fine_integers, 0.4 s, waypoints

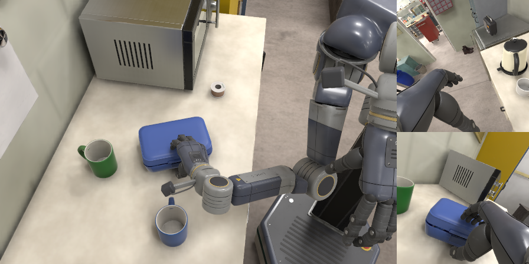R 390 -471 939, -8 -49 -87, -64 -65 42, 63, tips 15 8 125, 21 85 125, 4 87 125, -12 88 122, -28 88 109. L 458 -76 1281, 13 -16 -98, -79 -62 0, 96, tips 15 12 123, 21 -106 124, 4 -106 125, -13 -107 122, -28 -104 102. Camera 777 -118 1770, -49 -35 -80, -59 81 1
39013,-47076,93853,24653,-9205,1362,6349,1520,771,12459,2102,8536,12541,417,8705,12522,-1247,8773,12176,-2770,8788,10921,45832,-7578,128078,27325,-13267,2843,9600,1501,1195,12310,2112,-10563,12425,396,-10616,12531,-1257,-10692,12153,-2815,-10437,10222

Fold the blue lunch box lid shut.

38976,-47106,92430,24720,-9242,1368,6287,1521,912,12456,2105,8543,12543,359,8429,12498,-1236,8504,12170,-2772,8779,10934,45919,-7663,128078,27337,-13265,2832,9600,1500,1195,12310,2112,-10563,12425,396,-10616,12531,-1257,-10692,12153,-2815,-10437,10222
